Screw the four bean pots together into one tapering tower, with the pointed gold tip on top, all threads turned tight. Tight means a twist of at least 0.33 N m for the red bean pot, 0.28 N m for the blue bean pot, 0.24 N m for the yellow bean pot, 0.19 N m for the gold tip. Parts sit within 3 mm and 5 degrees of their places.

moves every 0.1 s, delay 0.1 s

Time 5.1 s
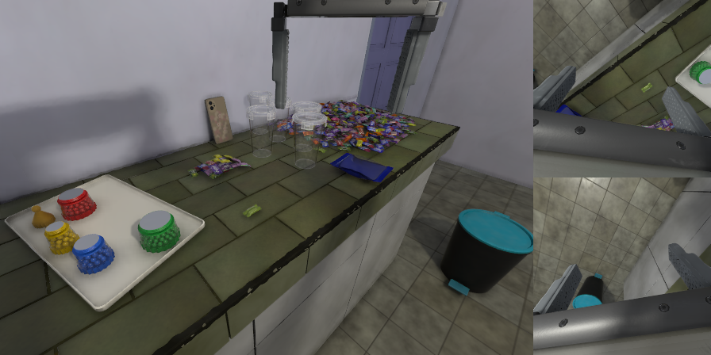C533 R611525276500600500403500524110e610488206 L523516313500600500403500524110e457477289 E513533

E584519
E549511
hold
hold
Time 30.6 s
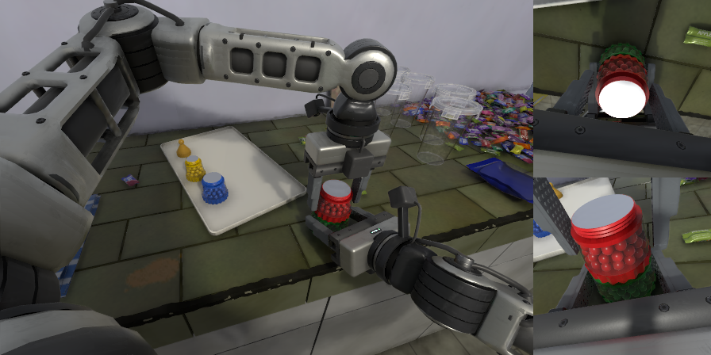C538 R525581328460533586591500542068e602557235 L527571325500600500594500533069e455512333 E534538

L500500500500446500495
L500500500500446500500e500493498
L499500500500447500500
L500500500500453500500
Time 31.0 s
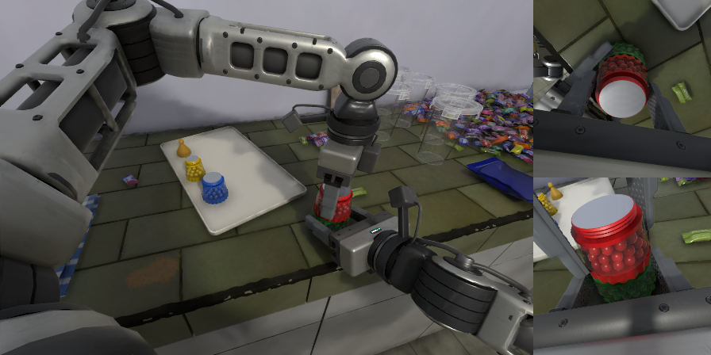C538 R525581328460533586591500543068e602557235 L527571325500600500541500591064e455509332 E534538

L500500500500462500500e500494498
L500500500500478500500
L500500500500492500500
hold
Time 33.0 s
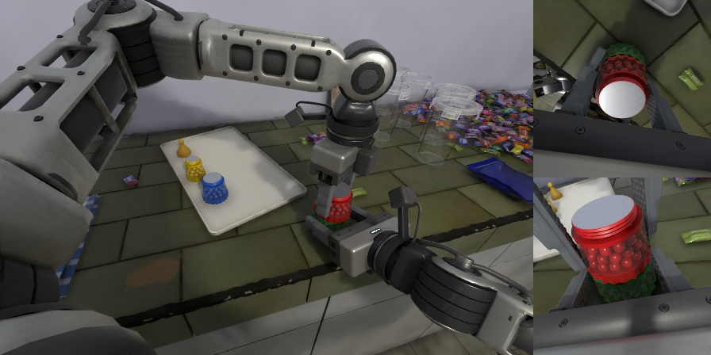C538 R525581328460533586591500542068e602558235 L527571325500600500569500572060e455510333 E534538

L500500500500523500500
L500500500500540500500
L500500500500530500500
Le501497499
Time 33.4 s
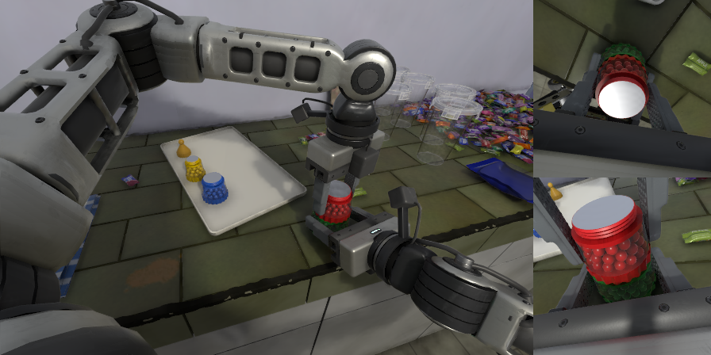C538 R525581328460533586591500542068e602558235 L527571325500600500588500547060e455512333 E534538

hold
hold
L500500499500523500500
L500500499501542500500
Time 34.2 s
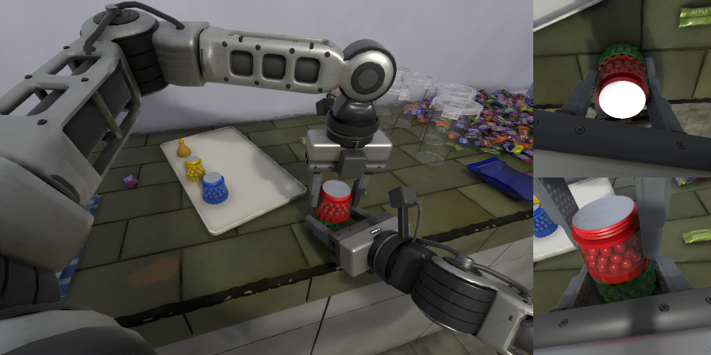C538 R525581328460533586591500542068e602557235 L527571325500600500600500499060e455513333 E534538

L500500500500523500500e500499500
L500500500500542500500
L500500499501531500500
L500500499500511500500
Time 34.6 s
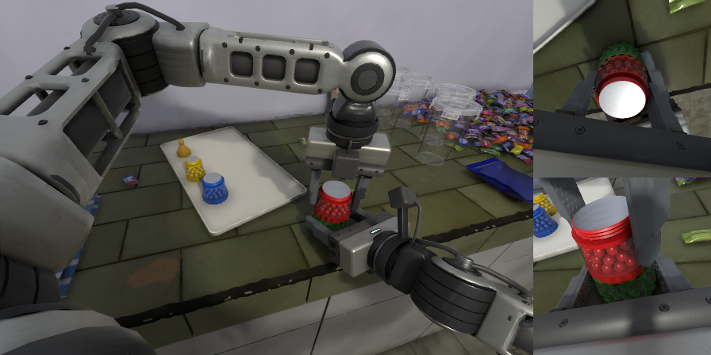C538 R525581328460533586591500542068e602558235 L527572325500600500595500468060e455514333 E534538

L500500500500502500500
hold
L500500500500504500500
L500500500500523500500
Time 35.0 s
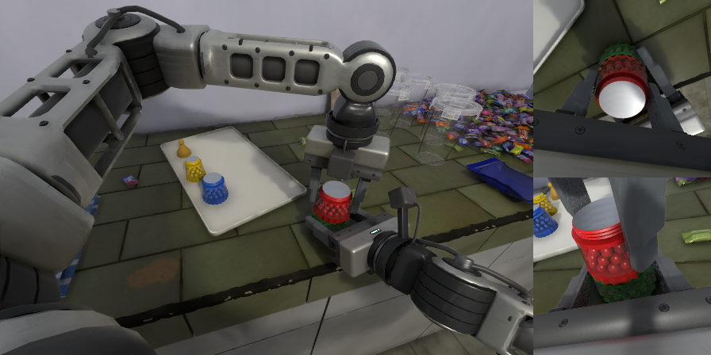C538 R525581328460533586591499542068e602558235 L527572325500600500591500459060e455514334 E534538

L500500500500539500500e501501500
L500500500500530500500
hold
L499500500500503500500
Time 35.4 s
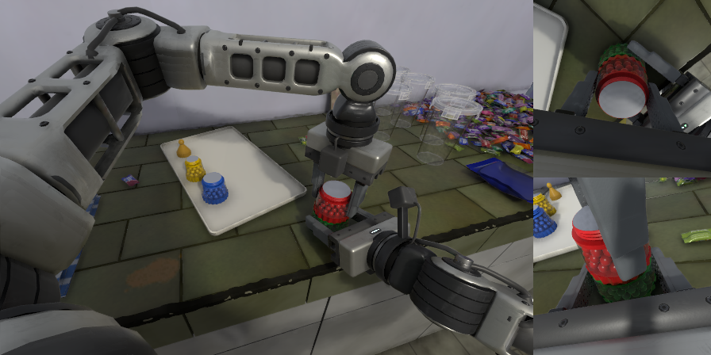C538 R525581328461533586591499542068e602558235 L527572325500600500569500428060e455515334 E534538

hold
L500500500500503500500
L500500499500508500500
L500500499500513500500
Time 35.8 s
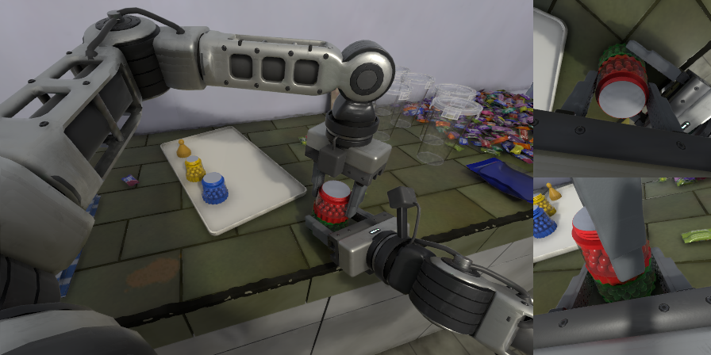C538 R525581328461533586591499541068e602558235 L527572325500600500568500426060e455515334 E534538

L500500499500511500500
hold
hold
L500500500500508500500
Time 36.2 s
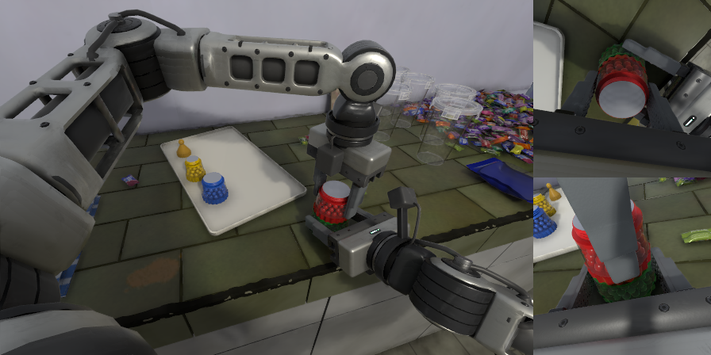C538 R525581328461533586591499541068e602558235 L527572325500600500559500419060e455515334 E534538

L500500500500514500500
L499499500500511500500
hold
L499500500501506501500
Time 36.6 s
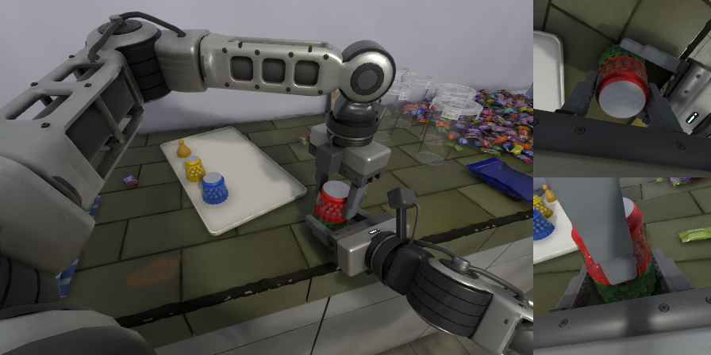C538 R526581329463533587592499539069e601559235 L527572325501600500552499414060e455516334 E534538

hold
hold
L498499500500505500514
hold
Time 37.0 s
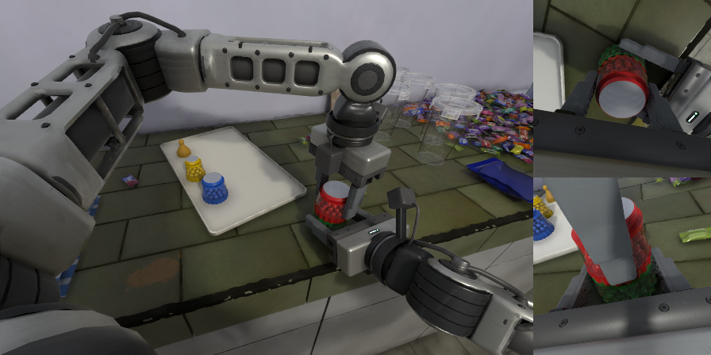C538 R526581329463532587592500539068e601559235 L527572325501600500551500414060e455516334 E534538

hold
hold
hold
hold
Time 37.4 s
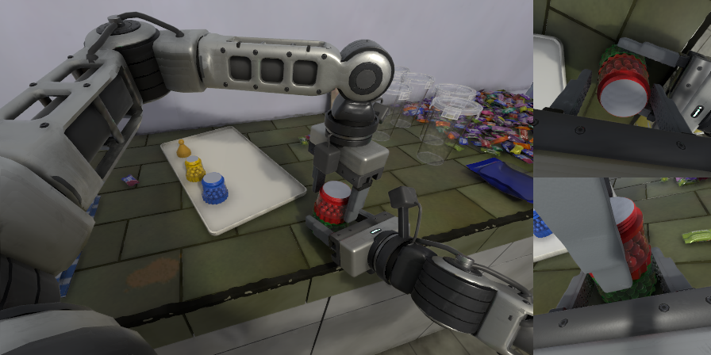C538 R525581328460532586590500543068e602558235 L526572325501600500547500412074e454516334 E534538

L501495500
L500489500500497500500
L500483500500486500500
L499478500500473500500
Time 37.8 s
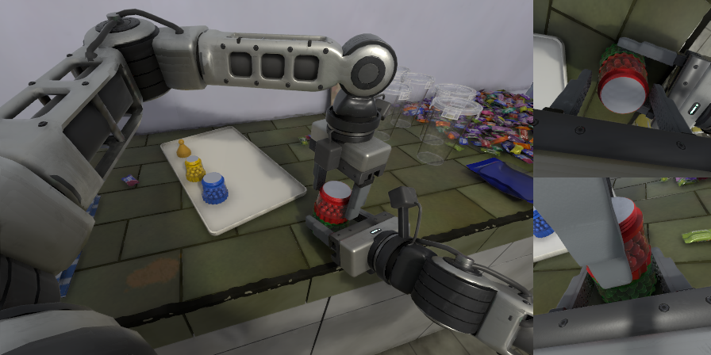C538 R525581328460532586591500543068e602558235 L527569325501600500548500412074e455515334 E534538

L496475501500459500500e497484496
L490475504500450501495e491481495
L483480507500446500500e483485495
L476487509500446500497e476491496
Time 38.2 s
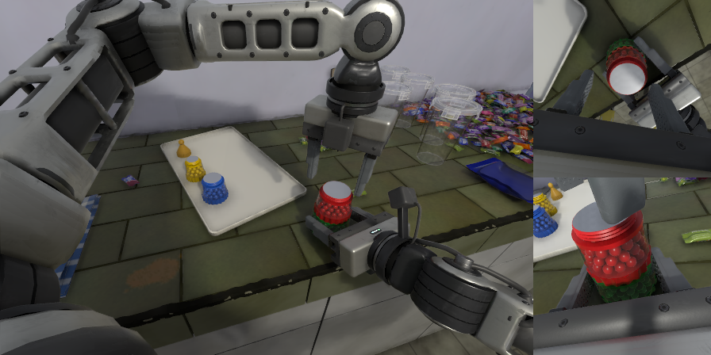C538 R525581328460533586591500542068e602558235 L525559326500600500588500452069e453509332 E534538

L472495510499446500500e472496496
L471499510500445500500e472497495
L471501510500445500500e472500495
L471502510500446500500e473503495
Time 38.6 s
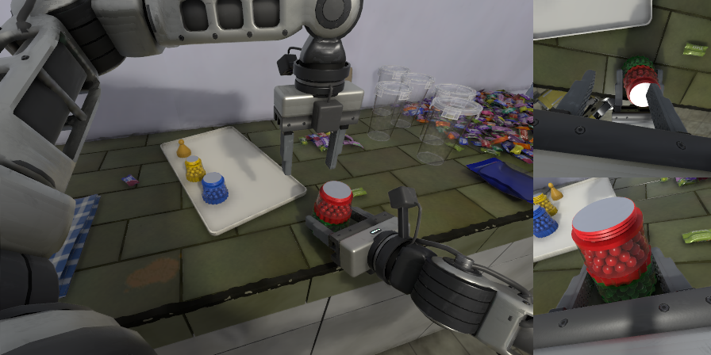C538 R525581328460532586591500543068e602558235 L513556330500600501595499531066e441506330 E534538

L472504511499446500500e473503494
L472506511499446500500e474504493
L472507510500446500500e475505492
L472508510500445500500e476507492
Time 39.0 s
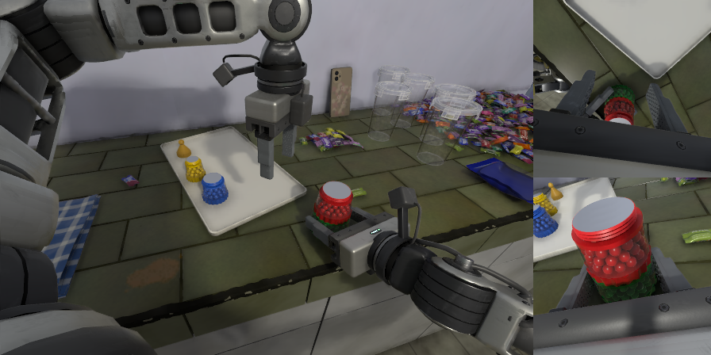C538 R525581328460532586590500543068e602558235 L501557335501600500543500590066e429508328 E534538

L473508510500445500500e477508492
L473509510500446500500e479509492
L472510510499446500500e479510491
L472510510499446500500e479510490
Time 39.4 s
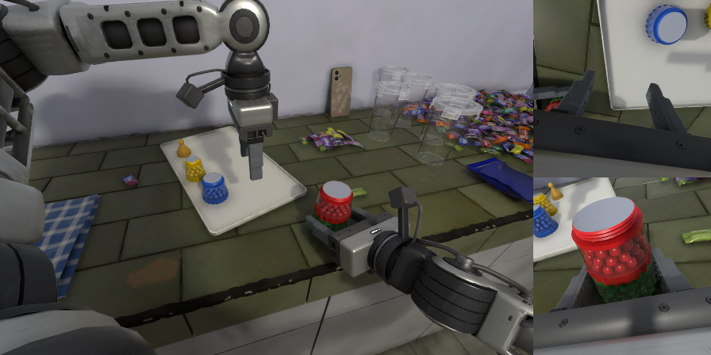C538 R525581328460533586591500543068e602558235 L489561339501600501463500593066e418511324 E534538

L473510510500446500500
L475510509500445500500
L478509508500445500500
L482508507500447501500
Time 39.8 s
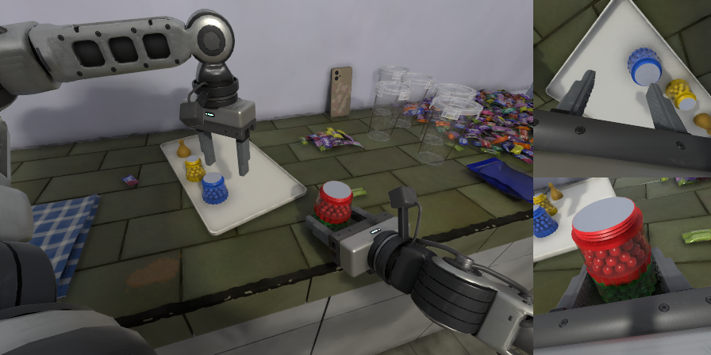C538 R525581328460532586591500543068e602558235 L477565344501600500407501536066e409516320 E534538

L487505505500455500500
L491503503500465500500
L496502501500480500500e498499498
hold
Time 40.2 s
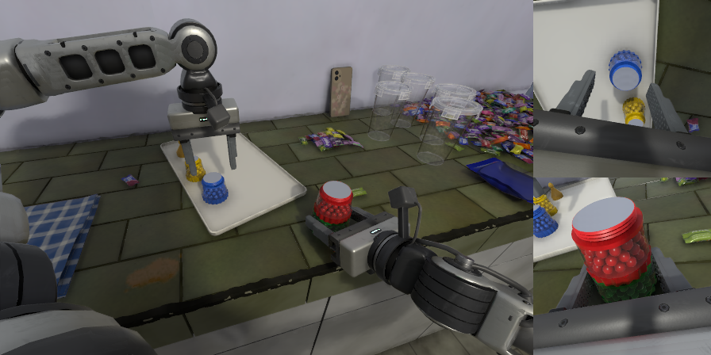C538 R525581328460533586591500543068e602558235 L471568346500600500405500470066e405520317 E534538

hold
hold
L499505500
L498511500
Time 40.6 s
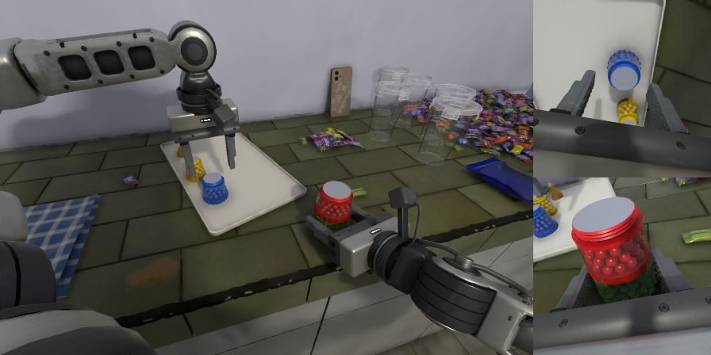C538 R525581328460533586591500543068e602558235 L471568346500600501406500465066e405519317 E534538

L497517501499500500500
L498521501499500500495
L499521500
L499518500
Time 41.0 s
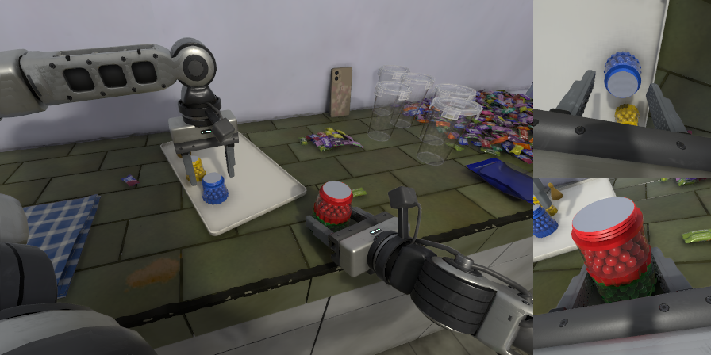C538 R525581328460533586591500543068e602558235 L470575346500600500406500465064e404521317 E534538

L500512500500500500495
L500507500
L500504500
hold
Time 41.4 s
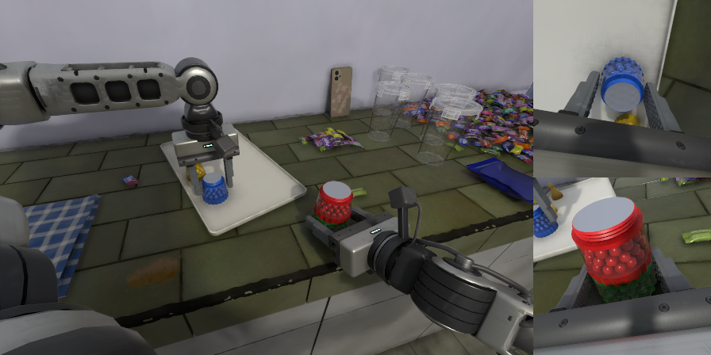C538 R525581328460533586591500543068e602558235 L470581346500600500406500465056e404523317 E534538

hold
L500499500500500500495
hold
L500500500500500500495
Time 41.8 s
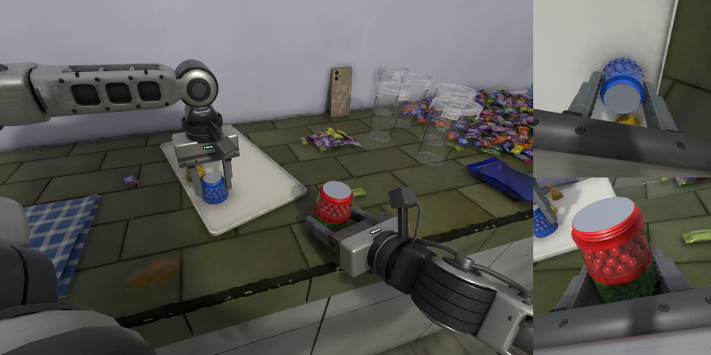C538 R525581328460533586591500543068e602558235 L470581346500600500406500465051e404523317 E534538

L500500500
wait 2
L500500500500500500495
L500498500
L500491500
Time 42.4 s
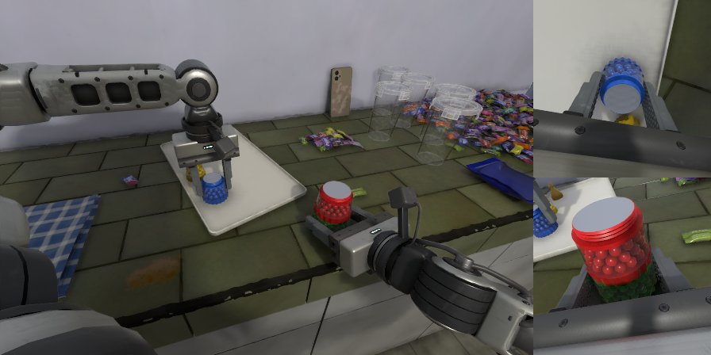C538 R525581328460533586591500543068e602558235 L470581346500600500406500465050e404523317 E534538

L501482500500499500500
L503473499500493500500
L508467497500487500500
L520465493500485500500e513480507
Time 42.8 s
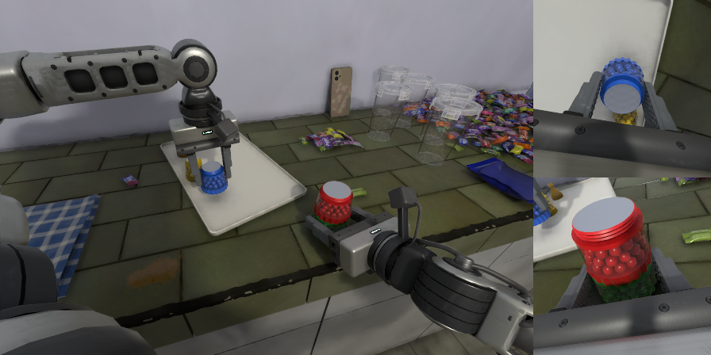C538 R525581328460533586591500543068e602558235 L471572346500600500409500458050e404521317 E534538

L530467489500484500500e523473511
L536470487500484501500
L539473485500484500500
L542477484500484500500
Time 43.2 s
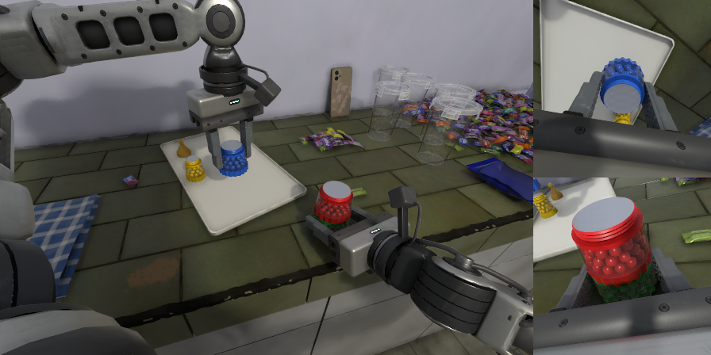C538 R525581328460533586591500542068e602558235 L484558341499600500422500438050e413511321 E534538

L543481484500483499500
L545487484500483499500e538476506
L546491484500484499500
L546494484500484500500
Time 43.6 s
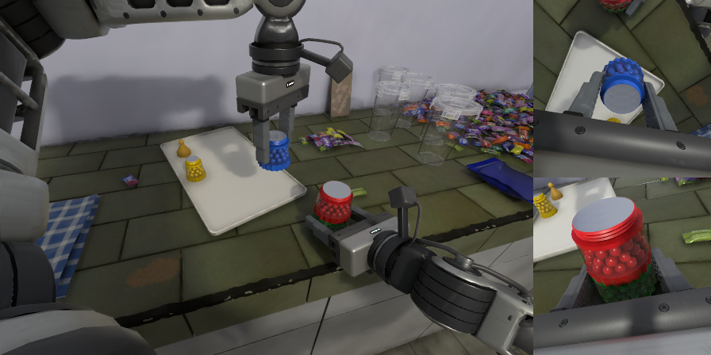C538 R525581328460533586591500542068e602558235 L503551334500600500440500420050e429501325 E534538

L543497484500484500500
L538498486500484499500
L531500489500484499500
L523500492500484500500e522491496
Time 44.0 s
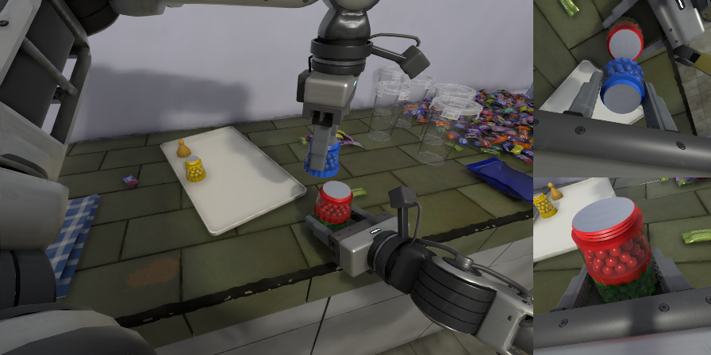C538 R525581328460533586591500542068e602558235 L521549327500600500460500408050e447494326 E534538

L515500494500485500500e515491495
L508499497500490499500
hold
hold
